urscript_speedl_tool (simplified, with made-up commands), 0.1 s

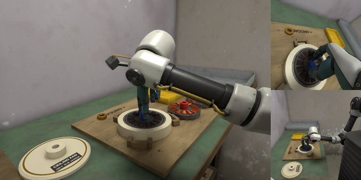R 23 223 510, 0 100 0, -8 0 100, 44, tips 15 17 124, 23 76 126, 6 76 125, -10 40 66, -21 39 60. Base. Camera 295, -1 29 96, 100 3 0

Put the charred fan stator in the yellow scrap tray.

speedl(in_tool([-0.001, 0.000, 0.008, 0.00, 0.00, 0.00]), a=5)
rq_move(156)
set_thumb([0.000, -0.078, 0.010])
set_index([0.000, 0.044, 0.010])
set_middle([0.000, 0.028, 0.010])
set_ring([0.000, 0.009, 0.007])
set_little([-0.010, 0.000, 0.010])
set_base([0.000, 0.000, 0.00])
